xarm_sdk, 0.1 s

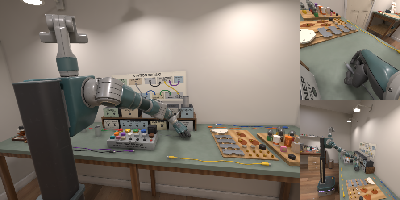R 585 -500 3, 24 -39 -89, -84 -54 1, 15, tips 17 26 107, 17 68 108, 6 44 74, -10 40 66, -21 39 60. Base. Camera -465 -443 529, 96 20 -21, 19 -98 -6
arm.set_servo_cartesian([585.4, -500.3, 3.1, 179.5, -27.1, -57.2])
arm.set_gripper_position(133)
arm.move_thumb(17.0, 25.7, 106.8)
arm.move_index(17.4, 67.8, 107.9)
arm.move_middle(6.1, 43.7, 74.3)
arm.move_ring(-10.0, 40.1, 66.1)
arm.move_little(-21.3, 39.0, 59.8)
base.move(0.0, 0.0, 0.0)

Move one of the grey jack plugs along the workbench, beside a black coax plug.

arm.set_servo_cartesian([584.7, -500.4, 3.4, 179.5, -27.1, -57.3])
arm.move_thumb(17.0, 25.8, 106.8)
arm.move_index(17.4, 67.6, 107.9)
arm.move_middle(6.0, 43.8, 74.8)
arm.move_ring(-10.0, 40.2, 66.8)
arm.move_little(-20.7, 39.1, 59.8)
